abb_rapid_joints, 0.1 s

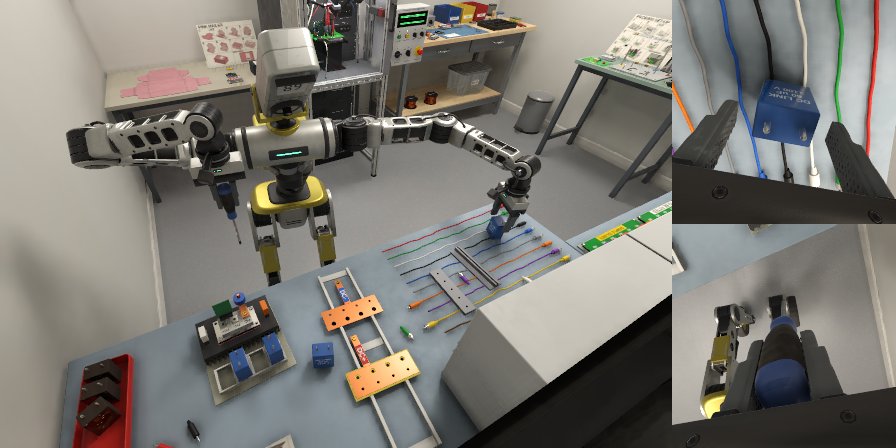R joints 132 51 -92 119 -51 103 -109, 300 -180 298, 0 0 -100, 3 -100 0, 29. L joints 97 87 -101 62 -88 87 -125, 337 656 70, 0 0 -100, -99 17 0, 76. Torso joints 391. Base. Camera 958 -84 807, -70 19 -69, 26 97 0
T_ROB_R: MoveAbsJ [131.8,50.9,-91.8,119.4,-51.4,102.9,-109.4], vmax, fine, tool0;
T_ROB_R: g_MoveTo 29.0;
T_ROB_L: MoveAbsJ [97.1,87.0,-101.3,62.4,-87.7,86.7,-124.6], vmax, fine, tool0;
T_ROB_L: g_MoveTo 75.8;
Set_torso [391.4];
Set_base [0.0,0.0,0.0];

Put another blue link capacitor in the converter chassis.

T_ROB_R: g_MoveTo 0.4;
T_ROB_L: MoveAbsJ [93.8,86.6,-102.9,61.9,-85.4,82.2,-124.8], vmax, fine, tool0;
